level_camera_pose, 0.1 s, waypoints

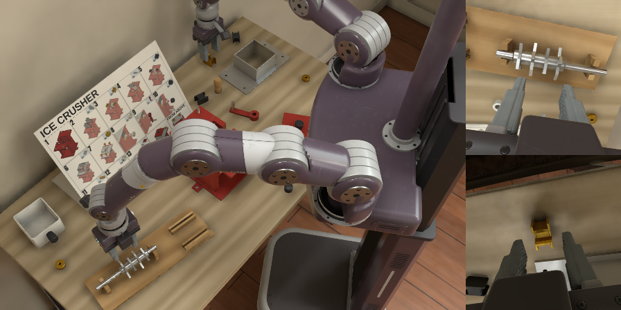R -77 1312 1301, 2 100 -2, 64 1 76, 46. L -268 1248 580, 0 100 0, -77 0 -64, 44. Base. Camera 1364, 0 83 56, 100 0 0
R481828575502600498564501576046 L433812395500600500423500436044 B500500500

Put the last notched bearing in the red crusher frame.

R480836576501600498564501577046 B501500500
